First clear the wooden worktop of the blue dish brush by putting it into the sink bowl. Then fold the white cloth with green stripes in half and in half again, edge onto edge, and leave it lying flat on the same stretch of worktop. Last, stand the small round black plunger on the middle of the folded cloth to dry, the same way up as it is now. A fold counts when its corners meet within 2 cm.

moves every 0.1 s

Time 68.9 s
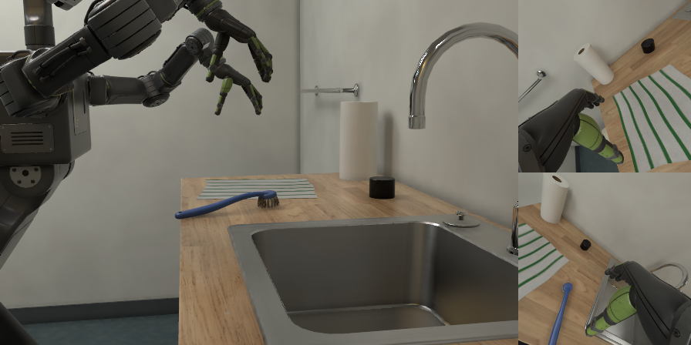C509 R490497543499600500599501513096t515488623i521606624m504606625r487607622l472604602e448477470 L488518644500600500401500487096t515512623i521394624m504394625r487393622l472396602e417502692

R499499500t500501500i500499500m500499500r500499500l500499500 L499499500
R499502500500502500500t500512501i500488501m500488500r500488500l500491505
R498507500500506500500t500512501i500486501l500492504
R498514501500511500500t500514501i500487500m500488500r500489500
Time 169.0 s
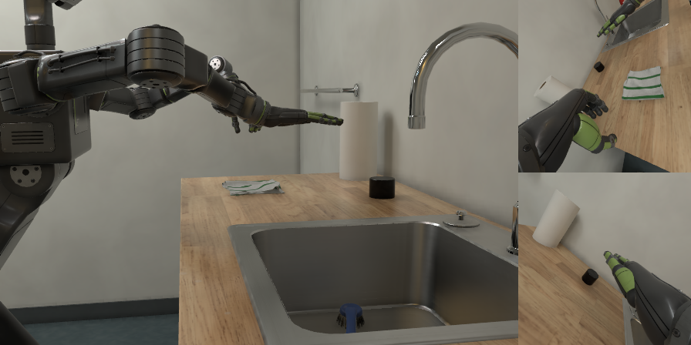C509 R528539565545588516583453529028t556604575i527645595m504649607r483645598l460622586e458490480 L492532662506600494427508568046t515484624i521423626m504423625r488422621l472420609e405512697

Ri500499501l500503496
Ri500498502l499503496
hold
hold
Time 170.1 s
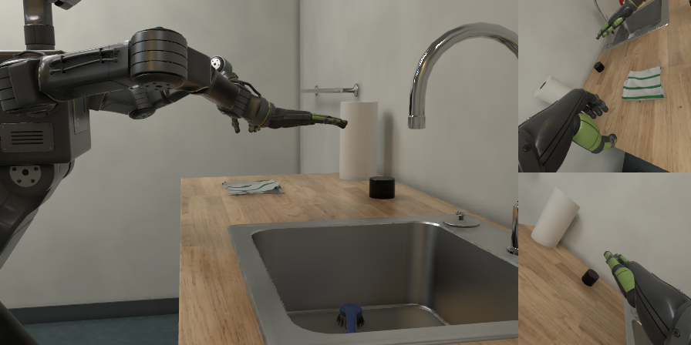C509 R531540567544588516583453529027t555604575i526643597m504647608r483645598l460624584e459491483 L492532662506600494427508568046t515484624i521423626m504423625r488422621l472420609e405512697

R535510516l500499501e513506530
R539512517l500499501
R538511516
R529509512500501500500
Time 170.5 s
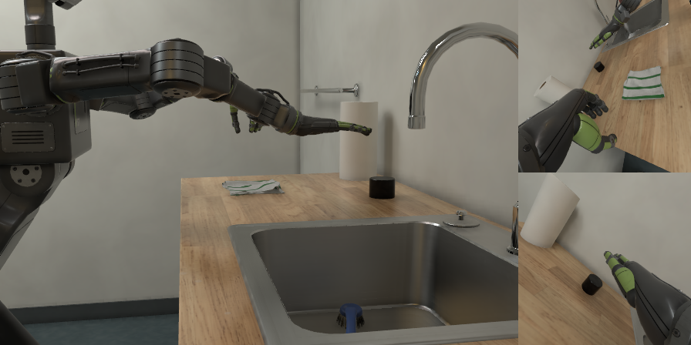C509 R548546574544588516584453529027t555604575i526643597m504647608r483645598l460623585e465494496 L492532662506600494427508568046t515484624i521423626m504423625r488422621l472420609e405512697

R519504507
R509501502500500499500
hold
hold
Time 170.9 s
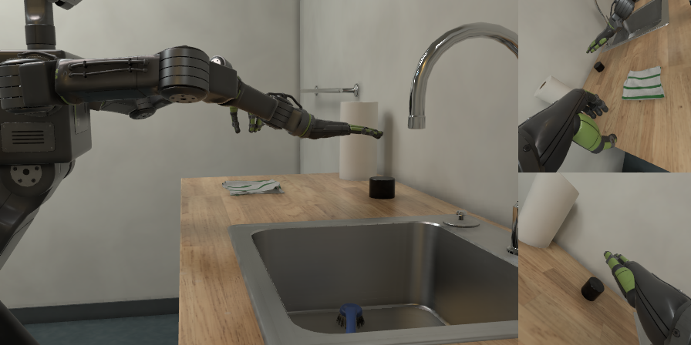C509 R553547576544588515584453529027t555604575i526643597m504647608r483645598l460623585e466496501 L492532662506600494427508568046t515484624i521423626m504423625r488422621l472420609e405512697

hold
R499500500
R500506500
R501513500
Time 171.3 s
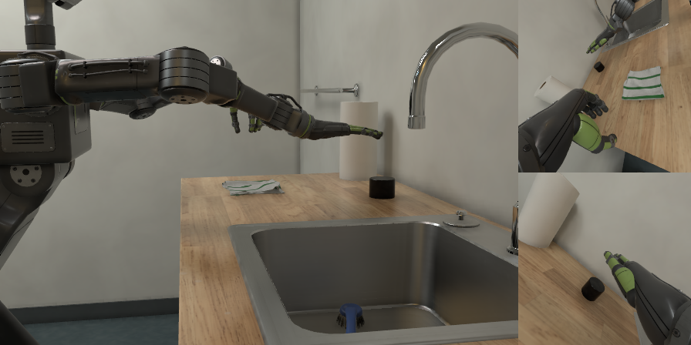C509 R553548576544588515583453529027t555604575i526643597m504647608r483645598l460623585e466497502 L492532662506600494427508568046t515484624i521423626m504423625r488422621l472420609e405512697

R503521500
R504525500
R505529500
R505529500
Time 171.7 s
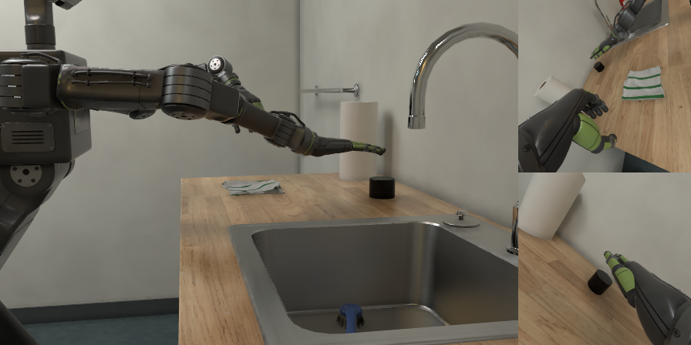C509 R555558577544588515584453529027t555604575i526643597m504647608r483645598l460623585e466505505 L492532662506600494427508568046t515484624i521423626m504423625r488422621l472420609e405512697

R504528501
R504525500
R502518500
R500512499
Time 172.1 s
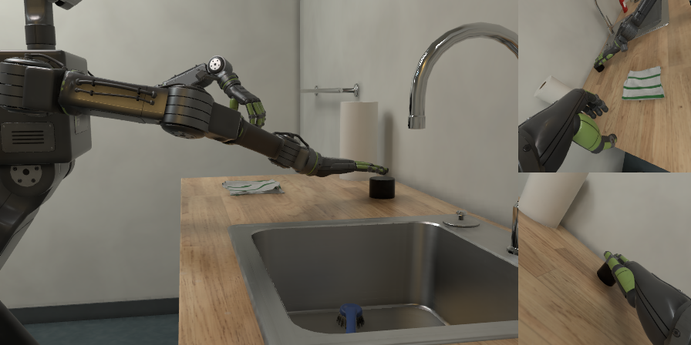C509 R557570577544588515584453529027t555604575i526643597m504647608r483645598l460623585e466514509 L492532662506600494427508568046t515484624i521423626m504423625r488422621l472420609e405512697

R499507499
R499503498
R499502499m501499501
Rm501497501
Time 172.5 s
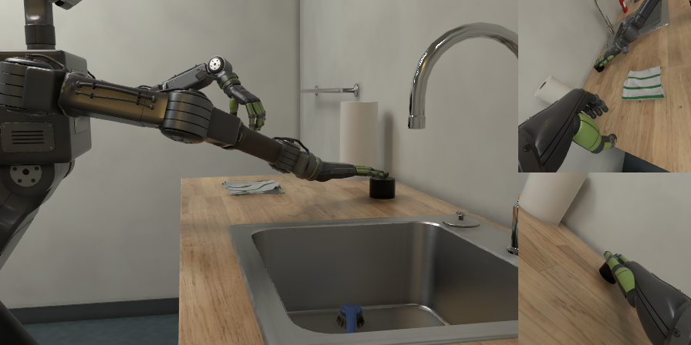C509 R557573577545588515583453529027t555604575i526643597m504648607r483645598l460623585e466516510 L492532662506600494427508568046t515484624i521423626m504423625r488422621l472420609e405512697

R499501499
Rm501495504
R498501499m500494506
Rm500493508
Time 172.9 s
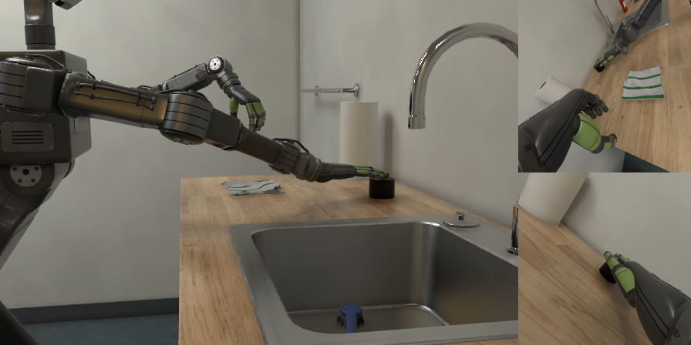C509 R557573578545588515583452529027t555604575i526643597m505648606r483645598l460623585e466516510 L492532662506600494427508568046t515484624i521423626m504423625r488422621l472420609e405512697

Rm499493508
Rm499491509
R499502498m499490508
Rm499492506
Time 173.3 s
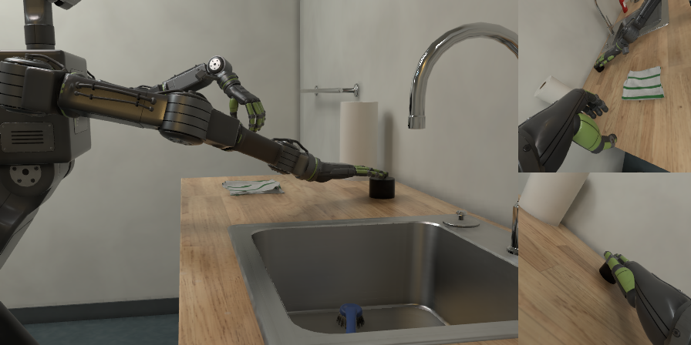C509 R557573578546588516583452528027t555604575i526643597m504647609r483645598l460623585e465516510 L492532662506600494427508568046t515484624i521423626m504423625r488422621l472420609e405512697

R498503498m500496503
R493502496m500497502
R487502494m501497502
R480501492
